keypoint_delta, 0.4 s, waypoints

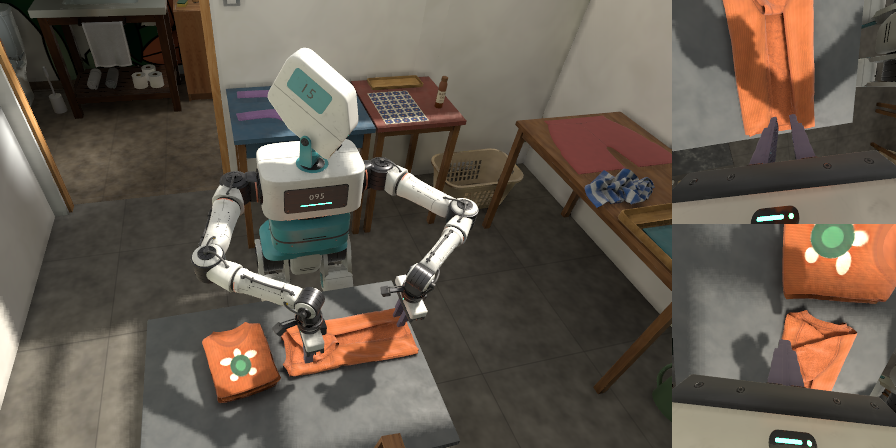R -13 1175 685, 0 100 0, -31 0 95, 0. L 264 1177 832, -5 98 17, -30 -18 94, 22. Base. Camera 2069, 4 68 73, 100 -6 0

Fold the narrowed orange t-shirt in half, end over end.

R490494498514500486486500515 L447479524487505482513500477 B500500500
